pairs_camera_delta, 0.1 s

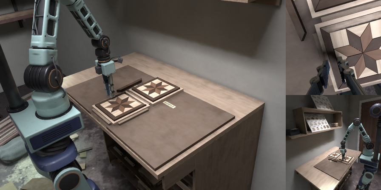R -172 -12 1372, 10 86 49, 60 34 -72, 25. Base. Camera 736, -10 -86 -50

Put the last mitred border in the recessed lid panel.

position x=-13 y=+2 z=-9 rotation rx=-0.1 ry=+0.0 rz=+0.0 grip=-24 | base forward=+0 left=+0 turn_left=+0.0
